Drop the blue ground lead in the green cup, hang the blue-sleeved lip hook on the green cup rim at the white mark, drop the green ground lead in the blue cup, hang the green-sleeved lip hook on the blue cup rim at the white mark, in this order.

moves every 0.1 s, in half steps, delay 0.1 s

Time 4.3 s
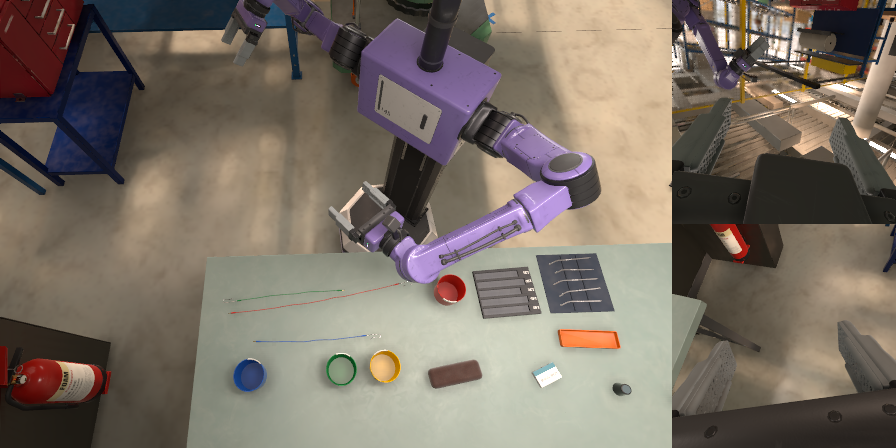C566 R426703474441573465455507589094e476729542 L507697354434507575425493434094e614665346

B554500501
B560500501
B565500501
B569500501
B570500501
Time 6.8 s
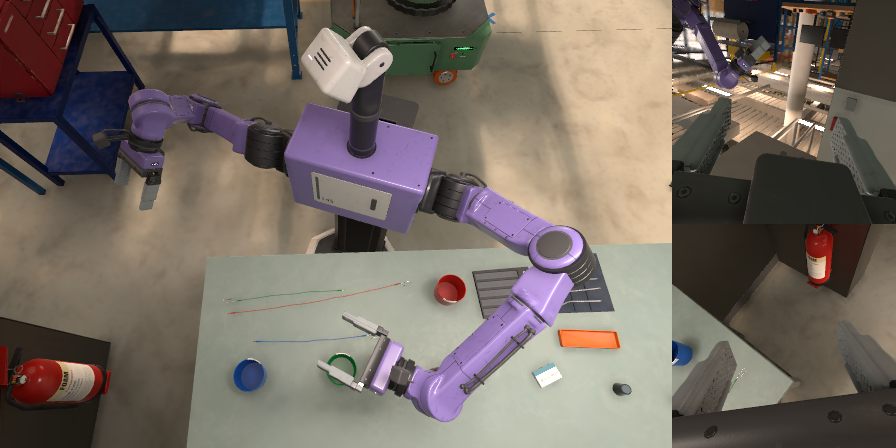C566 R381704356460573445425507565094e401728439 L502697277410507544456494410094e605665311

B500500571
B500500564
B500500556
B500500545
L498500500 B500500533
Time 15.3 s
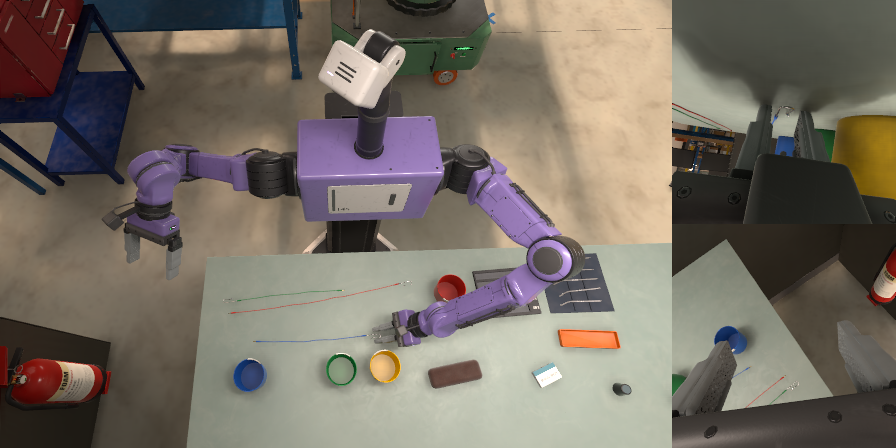C566 R401704315479573435408507539094e394729401 L531799293426567490514500401024e617695318

L500500500
L500504500
hold
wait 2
L500504500500500500497
hold
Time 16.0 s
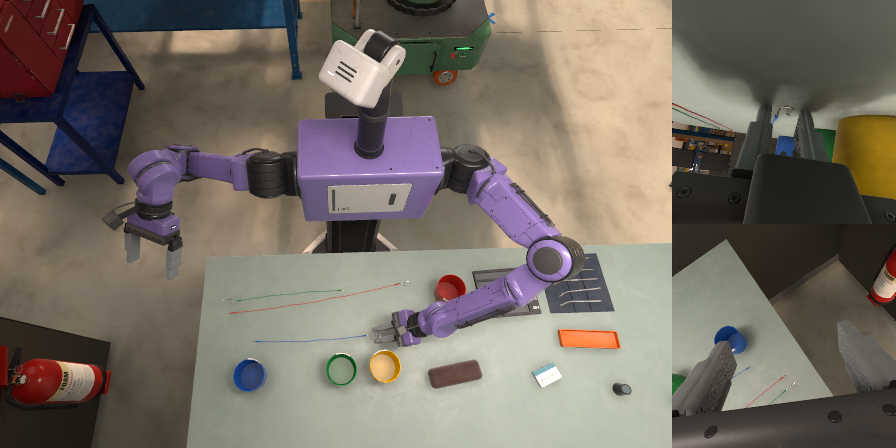C566 R401704315479573435408507539094e394728401 L531799293426567490514500401024e617695318

L500504498500500500497
L502504498500500500497
hold
L502504496500500498497
hold
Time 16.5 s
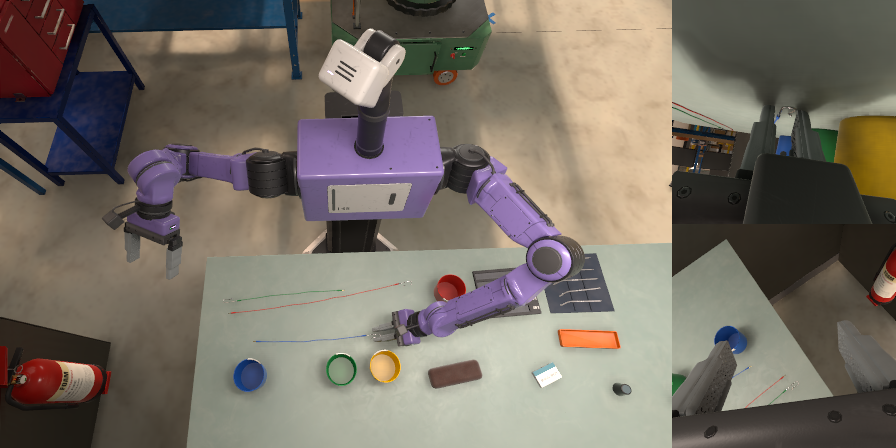C566 R401704316479573435408507539094e394729401 L531799293426566490513500401018e617695318

L500504496500498498497
hold
L500504496500500500497
hold
L500504498
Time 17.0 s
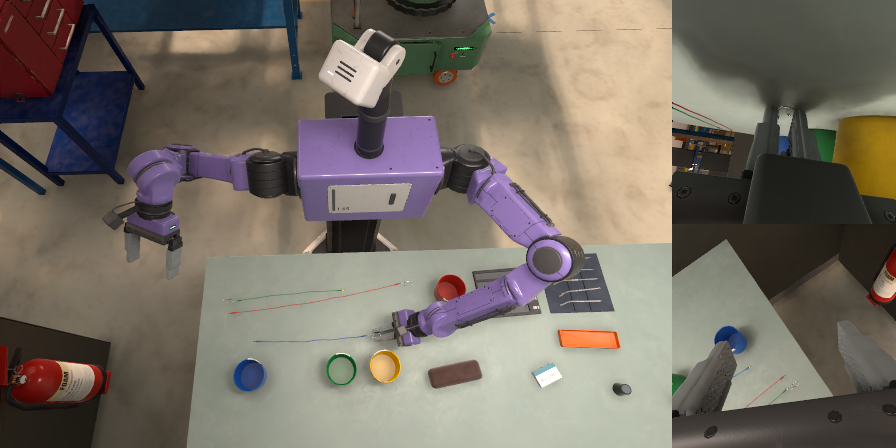C566 R401704316479573435408507539094e394729401 L531799293426567490514500401013e617695318

hold
hold
L500492500
L500476500
L500446498494504500500
L502418498490510500500
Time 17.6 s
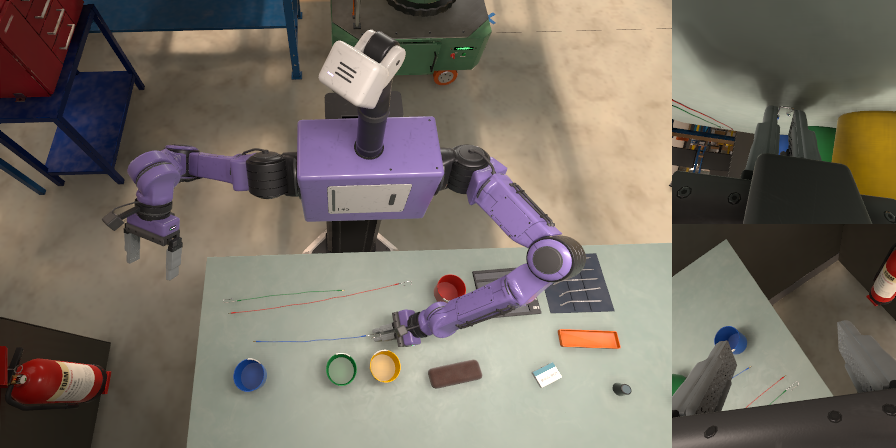C566 R401704315479573435408507539094e394729401 L531798293426567491513500401013e617694318

L502392494480520502500
L500374492474528504500
L498364490470534504500
L498358488468538504500e471382554
L496356488466538504500e471390560
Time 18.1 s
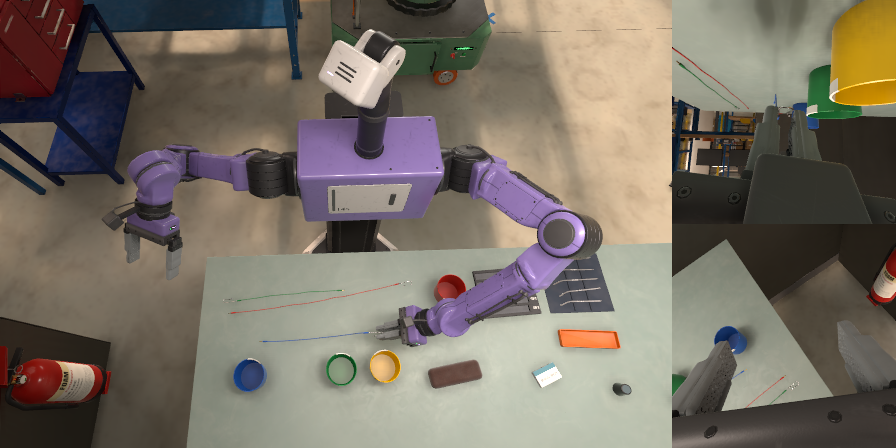C566 R401704315479573435408507539094e394728401 L531776291424564492499486401013e616676323

L498356490466540504500
L496354490466540504500
L494358490466540504500
L480368488466540504500
L462386489466540506500
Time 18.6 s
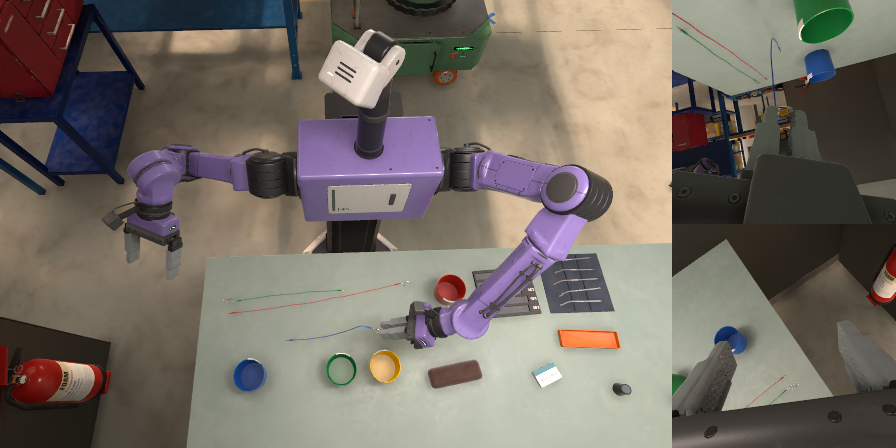C566 R401704315479573435408507539094e394728401 L530748289420560498475463410013e611657336

L430414487466540506500
L402440485466540506500
L376458484466538506500
L362462484466538506500
L362448486464538506500e418504463
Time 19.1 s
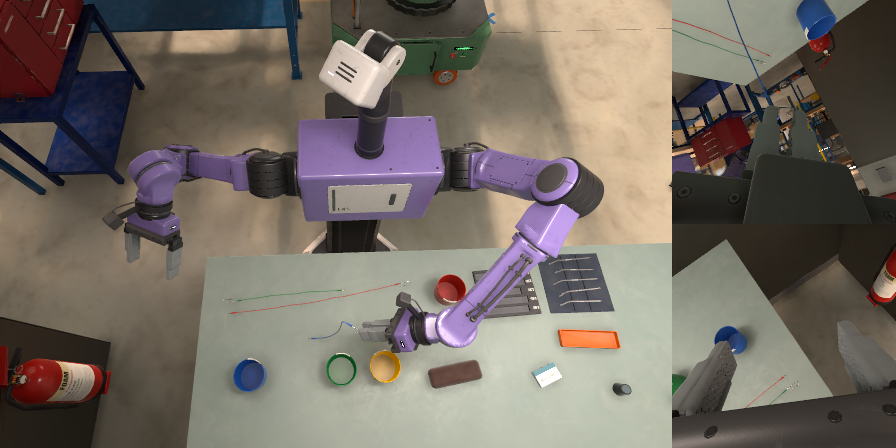C566 R401704315479573435408507539094e394728401 L514733286419558506455444431013e605653337

L372428490464538506500
L398406491464538506500
L426390491466538506500
L458382487466538506500
L484378482466538506500
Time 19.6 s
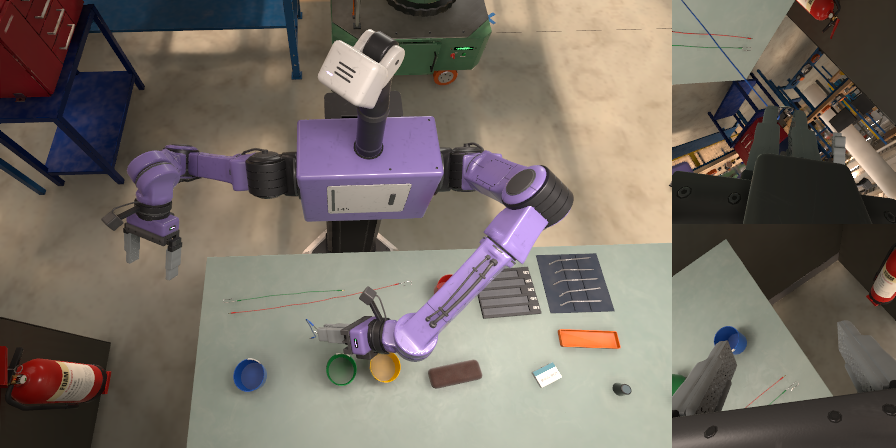C566 R400704315479573435408507539094e394728401 L493717283419558513442429460013e591653332

L506382474466538506500
L520388468464538506500
L529406460466538506500
L535426454466538506500
L539452449466538506500
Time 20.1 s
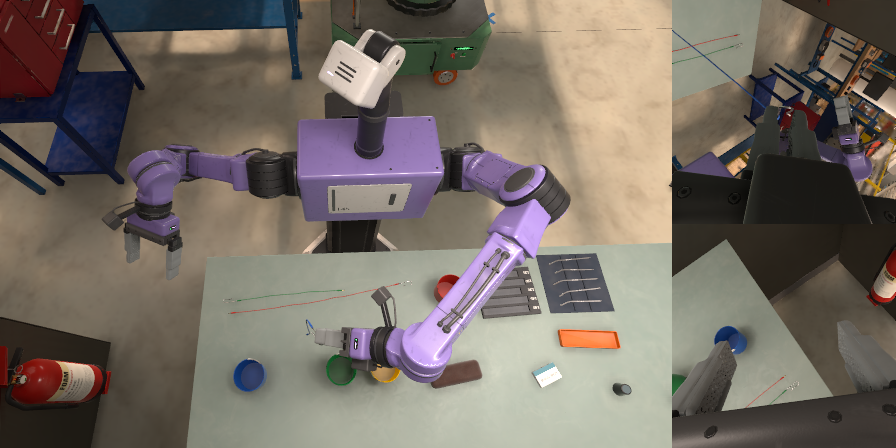C566 R401704315479573435408507539094e394728401 L494695278421558520439421493013e589652332

L541470447466538506500
L543484447466538504500
L543490449466538504500
L541492453464538504500
L537494457464538504500
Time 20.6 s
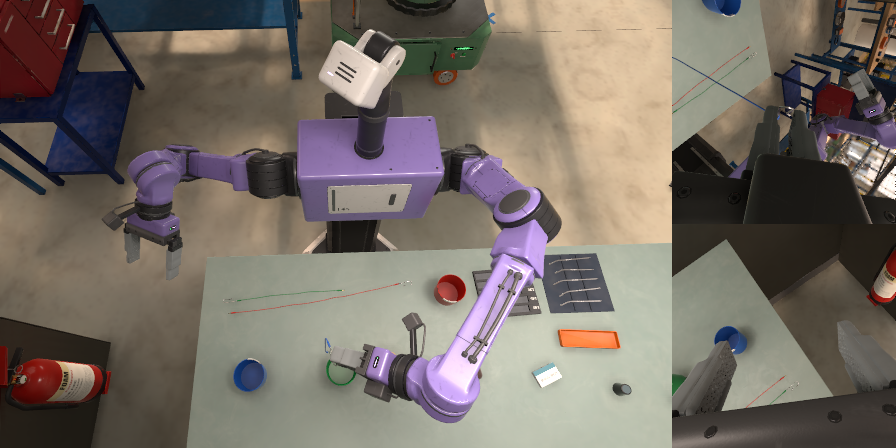C566 R401704315479573435408507539094e394729401 L503690268426561527445421527013e588659325

L530494466466538506500
L524494474468536504500
L516494484472530504500
L510496490478524502500
hold
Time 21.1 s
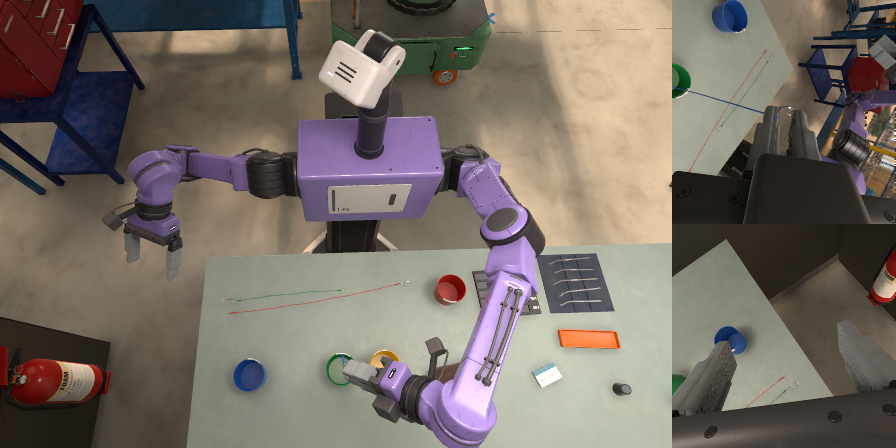C566 R401704315479573435408507539094e394728401 L508689262430565530457429556013e583666320

L502498498494508502500
hold
hold
hold
hold
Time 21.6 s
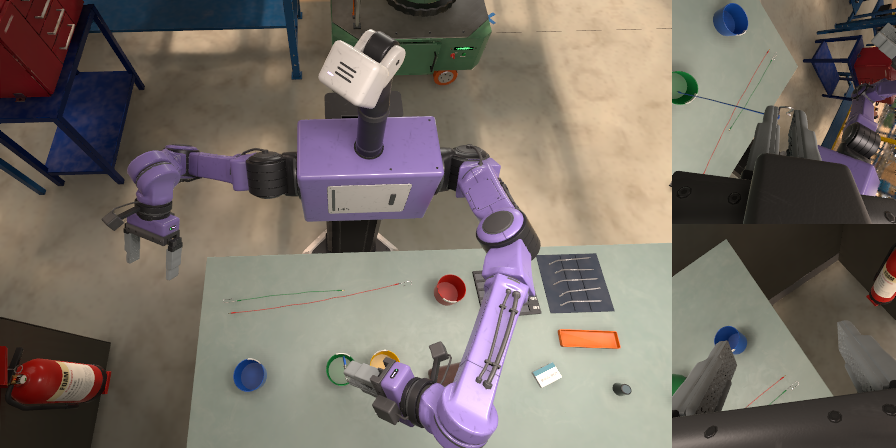C566 R401704315479573435408507539094e394728401 L508688261431566531461431561013e581668319

L500500502
hold
hold
hold
hold
